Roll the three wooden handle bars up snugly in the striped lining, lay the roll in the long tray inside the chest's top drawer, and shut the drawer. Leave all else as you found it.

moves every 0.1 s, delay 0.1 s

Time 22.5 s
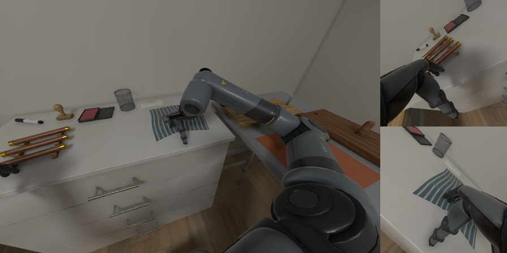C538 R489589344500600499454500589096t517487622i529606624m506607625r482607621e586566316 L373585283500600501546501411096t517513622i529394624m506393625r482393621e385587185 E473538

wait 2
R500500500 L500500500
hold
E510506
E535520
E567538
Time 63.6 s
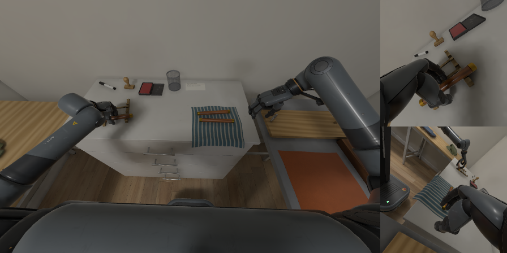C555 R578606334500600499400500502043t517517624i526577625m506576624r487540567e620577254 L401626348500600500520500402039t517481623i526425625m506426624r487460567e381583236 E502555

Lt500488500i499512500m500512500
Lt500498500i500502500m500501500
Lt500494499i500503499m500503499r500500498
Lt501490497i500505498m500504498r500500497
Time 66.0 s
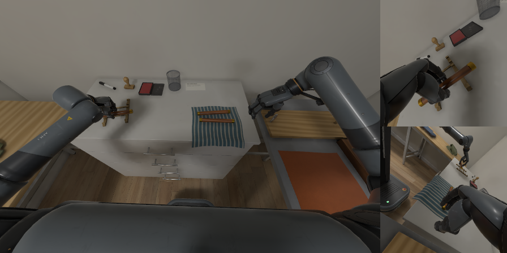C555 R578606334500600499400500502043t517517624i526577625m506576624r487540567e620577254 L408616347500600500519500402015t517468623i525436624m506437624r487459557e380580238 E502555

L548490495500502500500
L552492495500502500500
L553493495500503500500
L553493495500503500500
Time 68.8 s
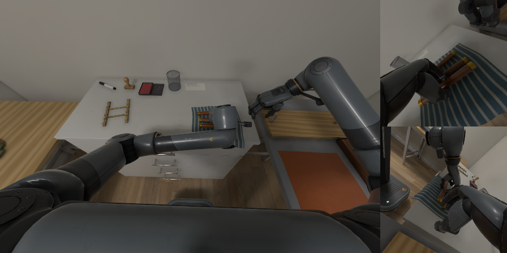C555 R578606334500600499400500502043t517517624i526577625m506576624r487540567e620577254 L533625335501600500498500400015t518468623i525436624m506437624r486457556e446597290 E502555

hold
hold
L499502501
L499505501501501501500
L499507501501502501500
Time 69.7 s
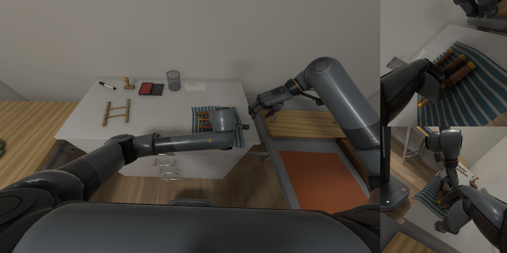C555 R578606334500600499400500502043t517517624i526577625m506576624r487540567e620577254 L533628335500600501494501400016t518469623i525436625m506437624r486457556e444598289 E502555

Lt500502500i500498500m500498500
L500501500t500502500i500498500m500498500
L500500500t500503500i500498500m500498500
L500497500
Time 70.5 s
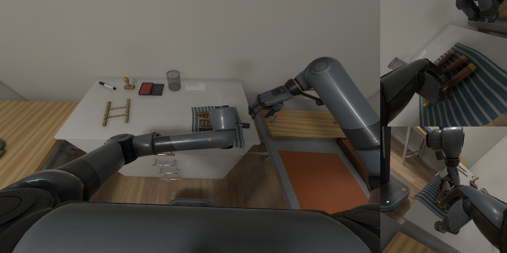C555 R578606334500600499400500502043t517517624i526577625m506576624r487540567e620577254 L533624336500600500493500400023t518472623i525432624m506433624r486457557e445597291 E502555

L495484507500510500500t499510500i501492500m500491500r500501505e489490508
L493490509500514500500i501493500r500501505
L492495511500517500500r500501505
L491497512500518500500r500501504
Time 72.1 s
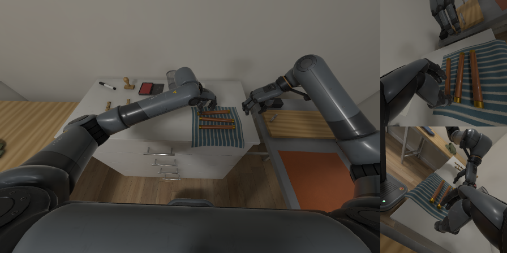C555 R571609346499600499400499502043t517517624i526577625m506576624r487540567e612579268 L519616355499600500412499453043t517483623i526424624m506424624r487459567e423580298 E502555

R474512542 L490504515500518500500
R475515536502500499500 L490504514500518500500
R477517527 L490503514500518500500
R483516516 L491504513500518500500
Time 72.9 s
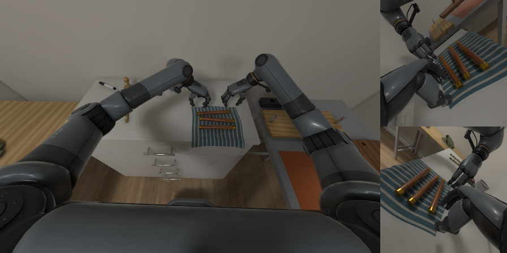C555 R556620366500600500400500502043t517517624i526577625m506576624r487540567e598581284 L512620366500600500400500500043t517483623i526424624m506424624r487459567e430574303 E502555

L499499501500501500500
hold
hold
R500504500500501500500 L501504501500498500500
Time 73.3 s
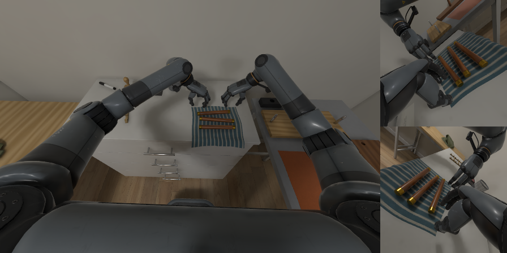C555 R556620366500600500400500502043t517517624i526577625m506576624r487540567e598581284 L511619367500600500400500502043t517483623i526424624m506424624r487459567e430574303 E502555

R500508501 L502509503500497500500
R499513503500502500500 L504514505500496500500e505501501
R499515504500502500500 L505517506500496500500
R499515502 L503516504500497500500
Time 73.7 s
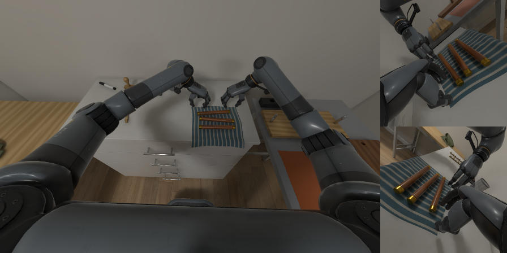C555 R555624367500600500400500504043t517517624i526577625m506576624r487540567e597582284 L513624369500600500400500497043t517483623i526424624m506424624r487459567e433575303 E502555

R500513501500501500500 L501513502
R500509500 L501508501
R500505500 L500506500m500499501
R500503500 L499506500i500499501
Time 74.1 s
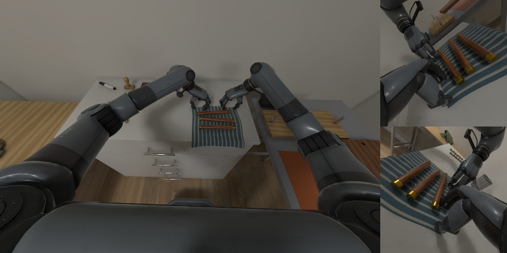C555 R555629368500600500400500505043t517517624i526576625m506576624r487540567e596583284 L514628370500600500400500495042t517483623i526424624m506425624r487459567e434576303 E502555

Lt500500501m500498501
hold
Li500498501
Lm500498501
R501504501 L499507500m500498501
R501506501 L499508500i500497500
R500507500
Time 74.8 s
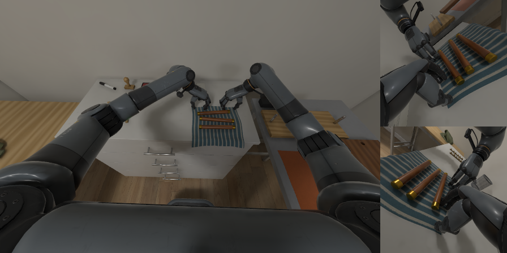C555 R555629368500600500400500505043t517517624i526576625m506576624r487540567e596583284 L514628370501600500400501495042t517483624i526425625m506424625r487459567e434576303 E502555

R500508501t500501500 L499509500
R501509501 Lm500498501
Ri500501500
Lt501501500
Rt500502499m500501500 L499509501499500501500t501501499
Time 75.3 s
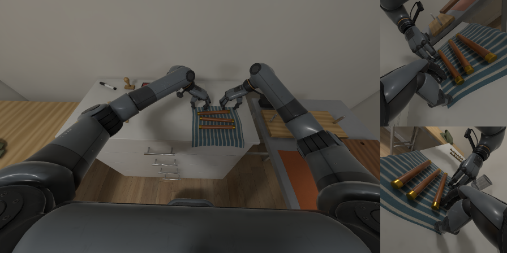C555 R555629368500600501400500505043t517517623i526576624m506576624r487540567e596584285 L514628370501600501400501495043t517483623i526424625m506424625r487459567e434576304 E502555

hold
Ri500501500 Lm500497501
L499509501
R501509501499500500500m500501501 L499509501499500500500i500497501
R501509501499500501500t500501501 L499510501499500499500t500500501
R500509501t500505501i500496501m500496501 L500510501499500498500t500496501i500504500m500504500
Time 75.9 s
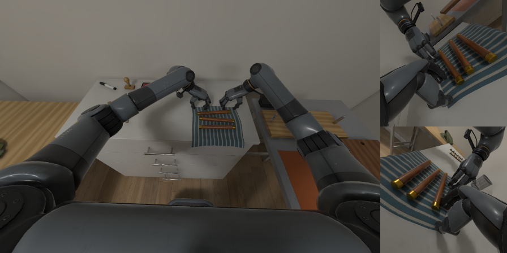C555 R555629368499600501400499505043t517517623i526576624m506576624r487540567e596584285 L514628370502600501400502495043t517483623i526423625m506424625r487459567e434577303 E502555

R499509501499500501500t500504501m500495500 L501510501i499506500m500505500
R497510501i500495500m500495500 L503510501t500495500m500506499
R496510501t500505500i499493500m500494500 L504510501i499506500m500506500
R496510501t501501500i499494500m500495500 L504510501t501499500i499507500m500505500
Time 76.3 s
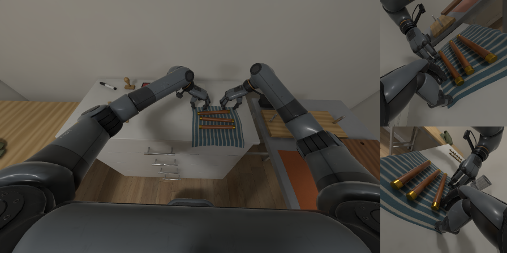C554 R555629369499600501400499505039t516517624i526572625m506571625r487540567e596584285 L514628371503600501400503495039t516483624i526429625m506428625r487459567e434577304 E502555

R496510502i499494500m500495500 L504510502i499507500m500505500
R497510502i499493500m500494500 L504509502t501499500i499507500m500505500
R497510501i499494500m500495500 L504509501i499507499m500505500
R497510501i499494500m500494500 L503509501i499507499m500505500
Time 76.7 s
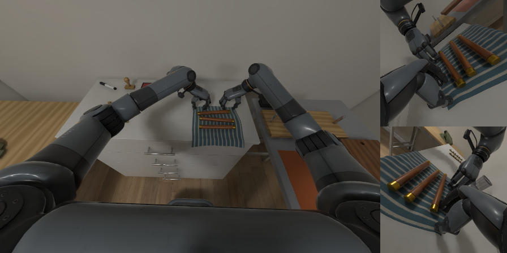C554 R553629369499600501400499505033t516515624i525565625m506564625r487540567e595584285 L516628371503600501400503495034t516486624i525437625m506435625r487459567e436577304 E502555

R497510501i499493500m500494500 L503510502i499507500m500505500
R497510501i499493500m500494500 L504509502t501496500m500505500
R498510501i499493500m500494500 L504509501i500505500m500505500
R498510502i499493500m500494500 L504509502t501496500i499506500m500505500
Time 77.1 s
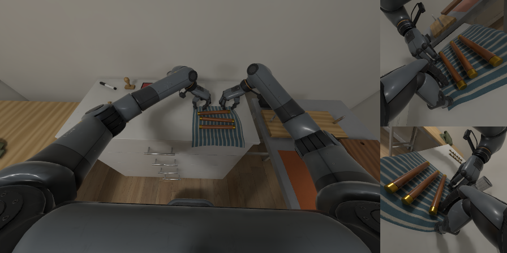C554 R551629369499600501400499505026t516515624i524557625m506557625r487540567e595584285 L517628371503600501400503495028t516487624i524445625m506441625r487459567e437577304 E502555

R498510502i499493499m500494500 L504509502i499506500m500505500
R499510502i499494499m500494500 L503510501i500505499m500506500
Rt500506499i500497499 L502509501m500506500
R501509501t501518498i499494498m500495497r500500498 Lm500506500
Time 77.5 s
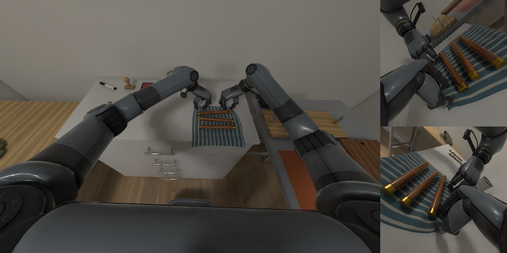C555 R550629369499600501400499505019t517514624i524549624m506551625r487540567e594584286 L519628371503600501400503495022t516488624i524451624m506447625r487459567e438577304 E502555

Rt502529494i499490496m500490494r500500497 L500510502t501488499m500503498
R502509501t503533491i499487494m500487492r500500497 Lt502477497i499507498m500507496r500500498
Rt503526492m500488494r500500497 L499510501t503467493i499512495m500510494r500500497
Rr500500497 L499510501t503468492i499514494m500511494
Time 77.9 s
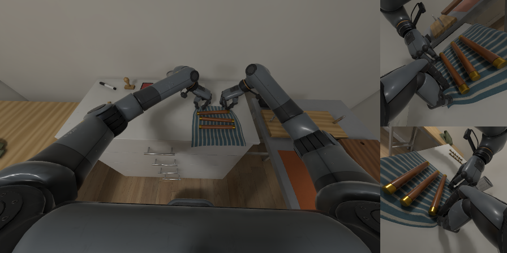C555 R550629369499600501400499505000t516529622i523543622m506544621r487540564e594584286 L519628371503600501400503495004t517475622i523455623m506454622r487459566e438577304 E502555

Rt503525491r500500497 Lt503476492m500510495r500500497
Rt503526491r500500497 Lt503476492r500500497
Rr500500497 Lt503475491
Rt503526491 Lr500500497
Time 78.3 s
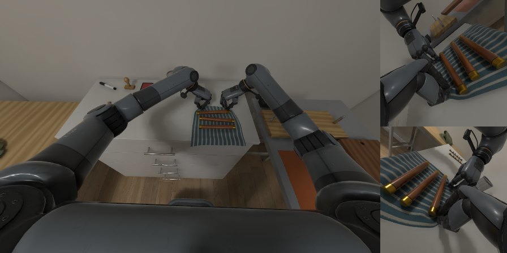C555 R550629369499600501400499505000t517530622i523544622m506543622r487540560e594584285 L519628371503600501400503495000t517470622i523455623m506457621r487459562e438577304 E502555

Rr500501498 Lt503475491
Rr500501498 L499508501r500500497
R500507501t503526491 L499507501r500499497
R500505501r500501499 L499506501t503475491
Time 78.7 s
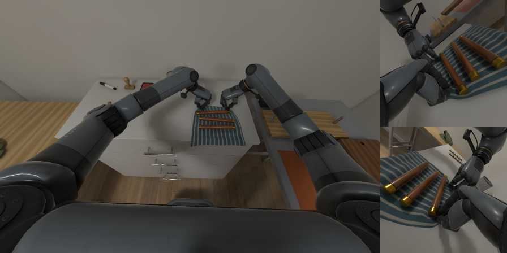C555 R550629368499600501400499505000t517530622i523544622m506544622r487541558e594584285 L519628371503600501400504495000t517470622i523454623m506457621r487459559e437577304 E502555

R500503501 L499504501
R499502501t503526490r500501499 L499502501r500499499
R500501501 Lt503475491
L500502501500500500500
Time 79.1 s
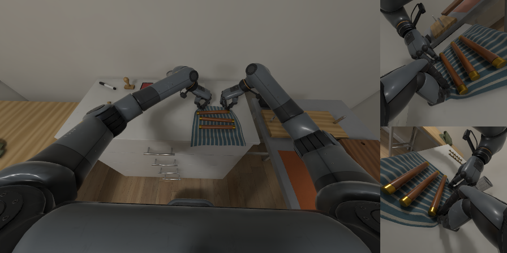C555 R550629368498600500400498505000t517531623i523544623m506543622r486542557e594584285 L518628370504600500400504495000t517470622i523454623m506457622r487458557e437577303 E502555

R500500500 L500501500
R500498499501500500500 L500498499501500501500t503475491
R500493497503499499500 L500493497503501501500
R500489496505499499500 L501489496504502501500t503475491
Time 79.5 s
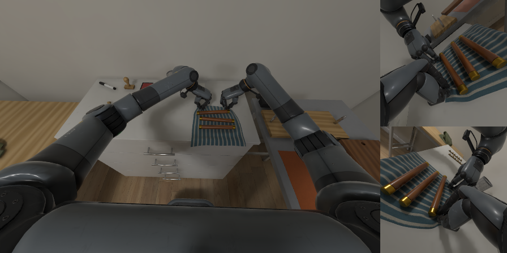C555 R550628367499600501400499505000t517531622i523544623m506542622r486542556e595584283 L518627369503600502400503495000t517469622i523454623m506457622r486458556e435576303 E502555

R499490496504499500500 L501490496504501502500
R499493497502500500500 L501493496t503475491
R500497498501500500500
R500500500 L499500501500501500500
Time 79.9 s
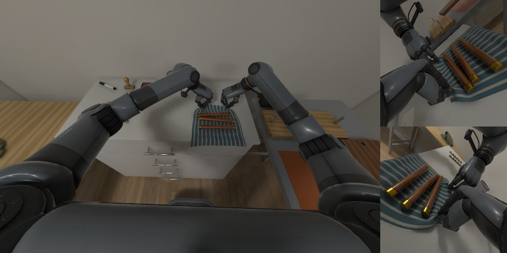C555 R550624366499600506400499504000t517532622i523544623m506542622r486542556e597585281 L519623368501600506400501497000t517469622i523453624m506457622r486458556e434576303 E502555

hold
hold
L500500499
hold
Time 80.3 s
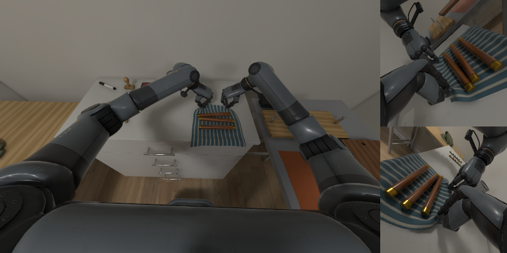C555 R550625366499600506400499504000t517532622i523544623m506542622r486542556e597585281 L519623368501600506400501498000t517469622i523453624m506457622r486458556e434576303 E502555

hold
hold
hold
hold
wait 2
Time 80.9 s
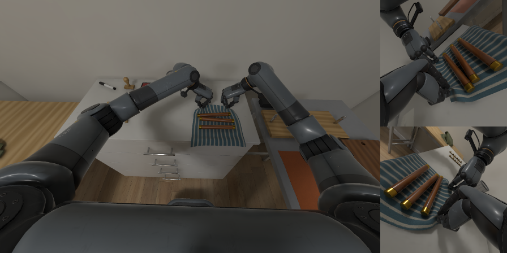C555 R550625366499600506400499504000t517532622i523545623m506542622r486542556e597585281 L519623368501600506400501498000t517469622i523453624m506457622r486458556e434576303 E502555

hold
hold
hold
hold
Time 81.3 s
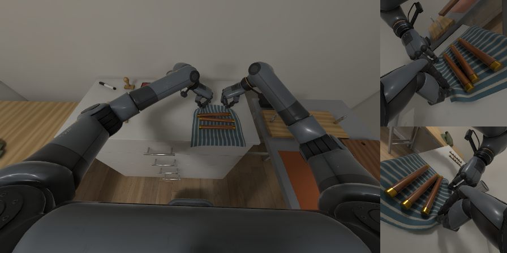C555 R550625366499600506400499504000t517532622i523545623m506542622r486542556e597585281 L519623368501600506400501498000t517469622i523453624m506457622r486458556e434576303 E502555

hold
hold
hold
hold
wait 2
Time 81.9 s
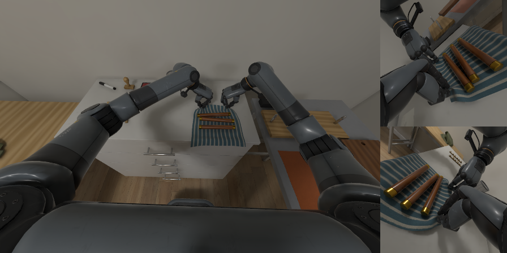C555 R550625366499600506400499504000t517532622i523545623m506542622r486542556e597585281 L519624368501600506400501498000t517469622i523453624m506457622r486458556e434576303 E502555

hold
hold
hold
hold
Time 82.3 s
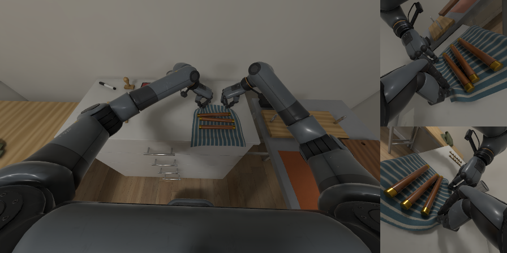C555 R550625366499600506400499504000t517532622i523545623m506542622r486542556e597585281 L519624368501600506400501498000t517469622i523453624m506457622r486458556e434576303 E502555

hold
hold
hold
hold
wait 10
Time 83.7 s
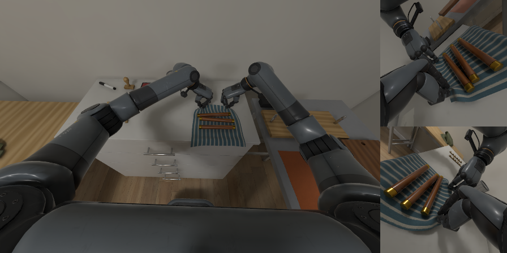C555 R550625366499600506400499504000t517532622i523545623m506542622r486542556e597585281 L519624368501600506400501498000t517469622i523453624m506457622r486458556e434576303 E502555

hold
hold
hold
hold
hold
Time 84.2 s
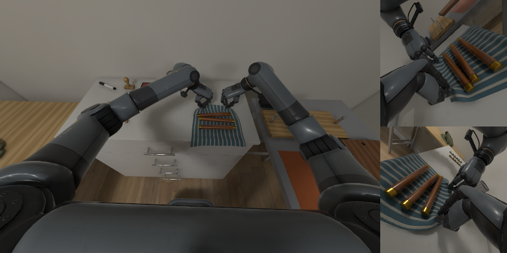C555 R550625366499600506400499504000t517532622i523545623m506542622r486542556e597585281 L519624368501600506400501498000t517469622i523453624m506457622r486458556e434576303 E502555

hold
hold
hold
hold
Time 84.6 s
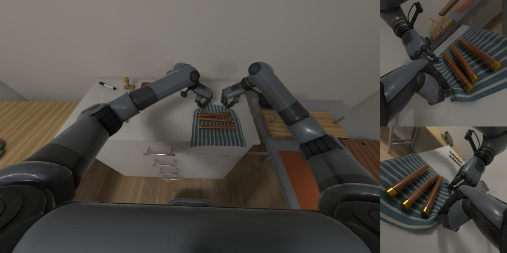C555 R550625366499600506400499504000t517532622i523545623m506542622r486542556e597585281 L519624368501600506400501498000t517469622i523453624m506457622r486458556e434576303 E502555

hold
R500498497502500500500 L500498498503500499500
R500496494505499500500 L500496495506500499500
R500493489510499501500 L500494491509502498500
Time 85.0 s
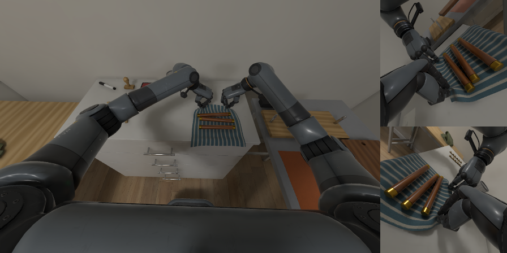C555 R550624365499600510400499503000t517532622i523545623m506542621r486542556e599586279 L519623367501599511400502498000t517469622i523453624m506457622r486458556e431576302 E502555

R500491485513498502500 L500491487513503497500
R500491482515497503500 L499490484515503497500
R500491480516497503500 L499490482516503497500
R500492479517497502500 L499492481517504497500
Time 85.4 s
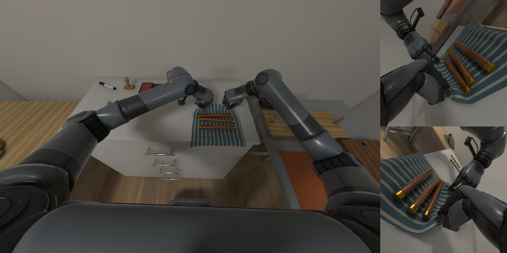C555 R550620358494595532400495499000t517532622i523545623m506542621r486542556e607590266 L519618362506595532400506503000t517469622i523453624m506457622r486458556e421580297 E502555

R500493479517496501500 L500493480517504497500
R500495480516496501500 L500495480516504497500
R500497481516495501500 L499497480516505498500
R499500481516495501500 L499499481517505498500
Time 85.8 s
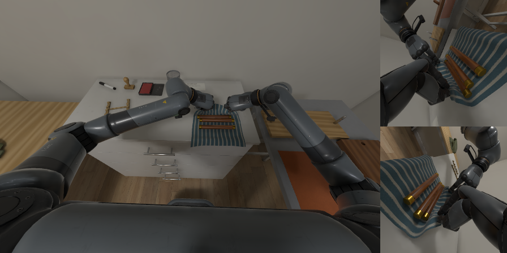C555 R550617350490583554401494491000t517532622i523545623m506542621r486542556e612593250 L518616354512583554401507511000t517469622i523453624m506457622r486458556e412585289 E502555

R500502481517495501500 L499501482517505498500
R500503482517495501500 L499503483516505499500
R500504482516495500500 L499504483516505499500
R500507483516495500500 L499506484517505499500
